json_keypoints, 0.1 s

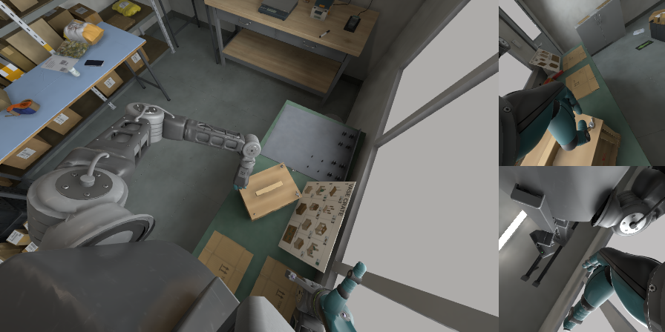R 254 -161 706, 67 20 72, -68 -23 70, 96, tips 15 -12 123, 21 106 124, 4 106 125, -13 107 122. L 325 221 247, 4 1 -100, 91 42 4, 6, tips 17 -32 106, 18 -62 108, 6 -43 74, -10 -40 66. Base. Head 45 69. Camera 200 39 1013, 26 26 -93, 71 -71 0
{"right": {"points": [174.5, -185.7, 620.3, 293.8, -147.7, 666.0, 215.1, -174.7, 746.8], "thumb": [14.9, -12.1, 123.0], "index": [21.1, 105.7, 124.2], "middle": [3.9, 106.4, 125.3], "ring": [-12.5, 106.8, 121.6]}, "left": {"points": [320.1, 220.5, 366.5, 336.5, 226.6, 247.1, 313.3, 215.8, 246.1], "thumb": [17.3, -32.2, 106.2], "index": [17.9, -62.3, 108.2], "middle": [6.3, -43.3, 73.9], "ring": [-9.9, -40.2, 66.0]}, "base": [0.0, 0.0, 0.000], "head": [0.784, 1.200]}

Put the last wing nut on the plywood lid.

{"right": {"thumb": [14.9, -12.0, 123.1], "index": [21.1, 105.6, 124.2], "middle": [3.9, 106.3, 125.3], "ring": [-12.6, 106.7, 121.6]}, "left": {"points": [320.2, 220.4, 366.4, 336.7, 226.5, 247.0, 313.2, 215.6, 246.0], "thumb": [17.4, -32.1, 106.2], "index": [17.9, -61.3, 107.8], "middle": [6.3, -43.3, 74.1], "ring": [-9.9, -40.4, 66.4]}, "base": [4.1, 1.3, -0.010], "head": [0.782, 1.200]}
